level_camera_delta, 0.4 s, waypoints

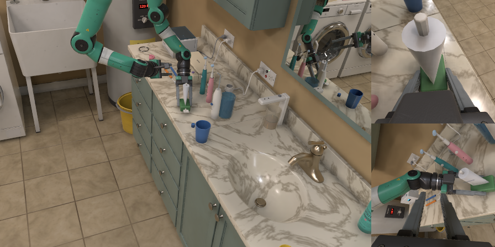R -16 863 1477, 51 42 75, 11 83 -54, 31. L 68 1052 1473, 8 76 -65, -99 0 -12, 50. Base. Camera 1070, 4 62 78, 100 -7 0

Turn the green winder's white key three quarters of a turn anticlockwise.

L501489499500500500490 B500500500
